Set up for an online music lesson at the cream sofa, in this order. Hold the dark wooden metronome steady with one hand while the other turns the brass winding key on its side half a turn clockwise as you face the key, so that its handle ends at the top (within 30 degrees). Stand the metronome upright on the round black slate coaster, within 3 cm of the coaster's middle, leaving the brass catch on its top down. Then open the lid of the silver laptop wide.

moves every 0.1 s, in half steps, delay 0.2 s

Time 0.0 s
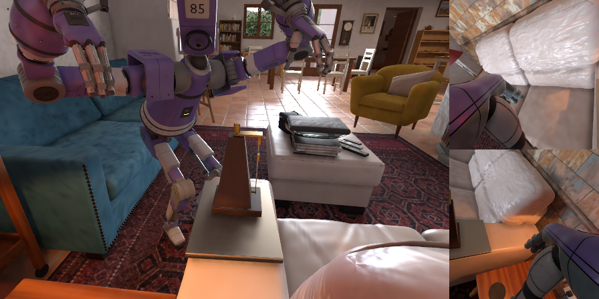C524 R434523375500600500564500423096t515488623i521606624m504606625r487607622e373528418 L555517428500600500436500577096t515512623i521394624m504394625r487393622e572503506

hold
Lm500502500
Li498500500m500519499r500511501
Li496500500m500544485r500542494
Li495500500m501555462r502564467
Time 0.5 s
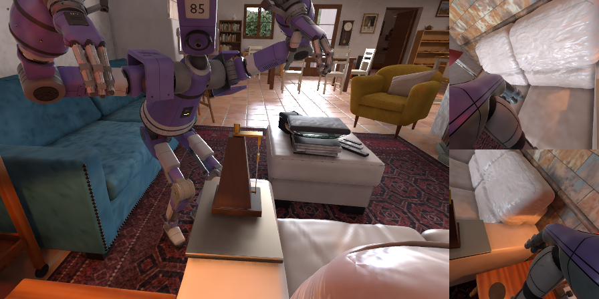C524 R434523375500600500564500423096t515488623i521606624m504606625r487607622e373528418 L555517428500600500436500577096t515512623i521394624m504399625r488395622e572503506

Lm502542456r503551448
Li498500500m502518469r502524455
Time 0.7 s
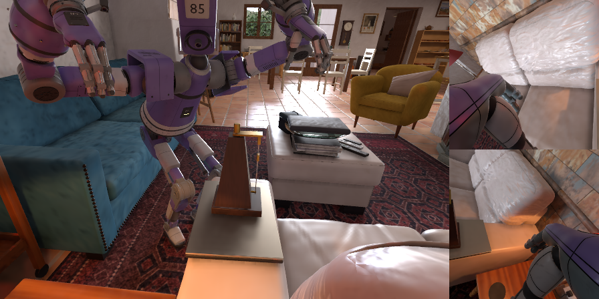C524 R434523375500600500564500423096t515488623i521606624m504606625r487607622e373528418 L555517428500600500436500577086t515512623i518395624m504427618r487422620e572503506

Lm501504487r501503476
Lm501501494r500500492
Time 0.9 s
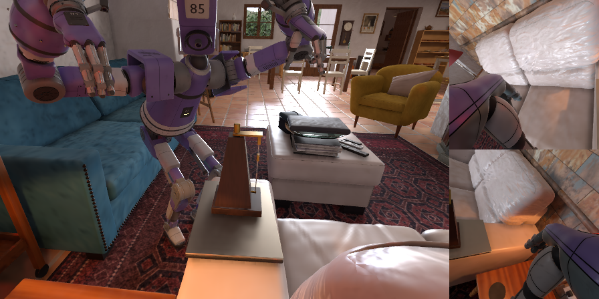C524 R434523375500600500564500423096t515488623i521606624m504606625r487607622e373528418 L555517428500600500436500577072t515512623i516396624m505455585r490460581e572503506

Li500501500m500500495r500500496
R514504503501504494500t500505501i500495501m500495500r500495500 L492512503496510498500t500494501i500506501r500500498
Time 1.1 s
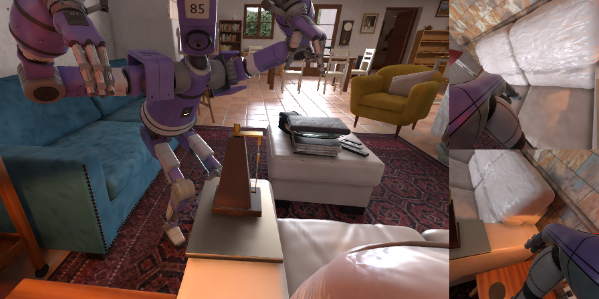C524 R434523375500600500564500423096t515488623i521606624m504606625r487607622e373528418 L555517428500600500436500577072t515512623i516395624m506456578r490460568e572503506

R534510508504510488500 L479532504491524494500t500489501i500511501
R557516513506516479500i500495501m500495500r500495500 L471552507486536490500t500488501i500515501
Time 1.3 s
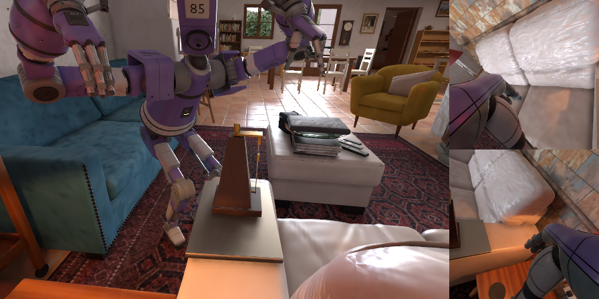C524 R435523375500600500563500423096t515488623i521605624m504606625r487607622e373528418 L555517428500600500437500577071t515512623i516396624m506456575r490460566e572503506

R572520514507520474500t500502500i500499500m500499500r500496500 L464564507482546488500t500487500i500514500
R578522515507522471500t500509502i500495501m500498500 L461568509479550487500t500487500i500513500
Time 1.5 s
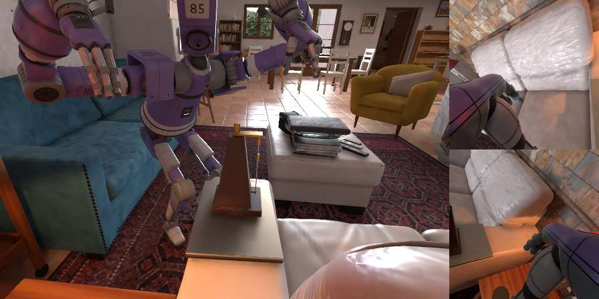C524 R441524377508600502558497419093t515493624i521600625m504602625r488602622e373528418 L552523429504600494449507586056t515502624i516406625m506456574r490460566e575508510

R582522518507522471500t500502500i500498500m500497500 L459570511479550487500t500487500i500513500
R580522519507522471500t500506501i500497500m500498500 L462568511479550487500t500487500i500513500e520558552
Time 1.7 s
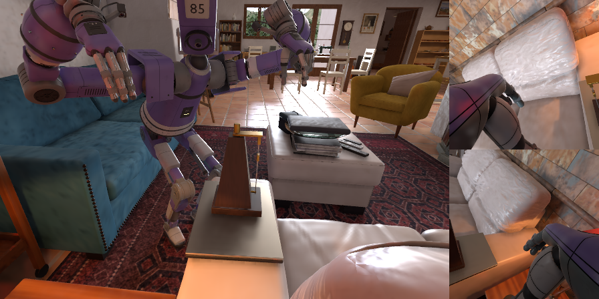C524 R450527378519598503551493414090t515495624i521599626m504601625r488599622e374528417 L548530429507599486466516593044t515495624i516415625m506456574r490460566e579515515

R582524518506522469500t500511501i500495501m500497500 L461570509481550486500t500489500i500510500e517558551
R582524518508524468500t500498500i500501500m500499500 L461572509481552486500t500491500i500504500e514558553
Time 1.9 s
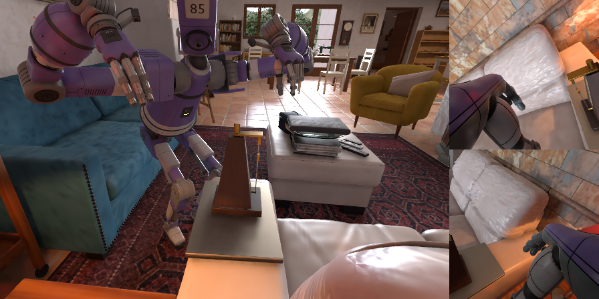C524 R457528380526597504545491411085t515498625i521597626m504599625r488599622e374528417 L545535430509597479479522595035t515489624i516421625m506456574r490460566e580518517

R582524518508524468500t500495499 L461572509479550487500t500499500i500504500
R582524518506522469500 L463570510479550487500t501486497i502517496m500500498r500500498
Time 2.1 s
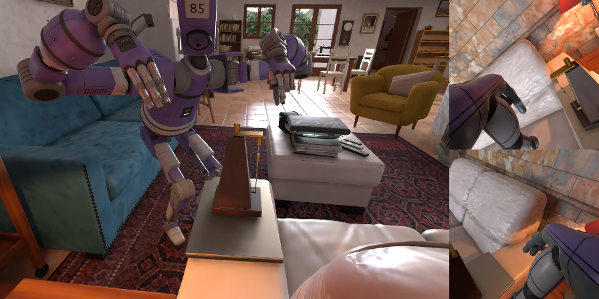C524 R468531382539592504534489407077t515504626i521595626m504598625r488599622e375526416 L540545431509595469504531595024t515481624i516428625m506456574r490460566e582527525

R580524519507522471500 L463568510482550488500t500498500i499501500m500501500r500499500
R583524519509522470500 L463570510482550488500t500489498i500508498m500500499r500500499
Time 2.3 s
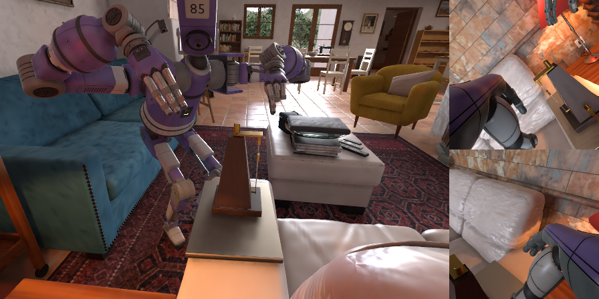C524 R477534384549587502525488404086t515497625i521597626m504598625r488599622e377523415 L535552431508591460522538590019t515478624i516433625m506456574r490460566e583533530

R582524518508524468500 L465570509479550487500t499504501i498491502m500500501r500500501
R579524517506524469500 L465572509479550487500
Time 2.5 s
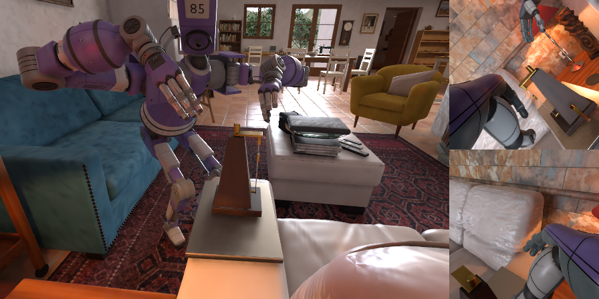C524 R486536386558581500516489402087t515496624i521598626m504598625r488599622e380517413 L531559432504588453540542582013t515474624i516435624m506457574r490459565e583538534

R580524519507522471500e573446468 L462572508481552486500
R569520517507518474500 L466566503482548488500
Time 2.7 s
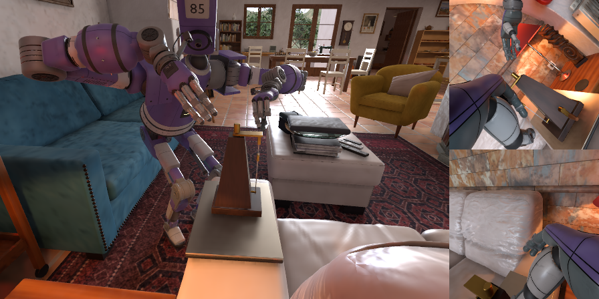C524 R495538388566575497506490401087t515496624i521598626m504598625r488599622e386510411 L527566433499584446556545569016t515475624i515431625m506456574r490460566e582542537

R548514511504514481500 L472556497483540489500e501490480
R534510508503510486500 L476552492486536490500e499508474
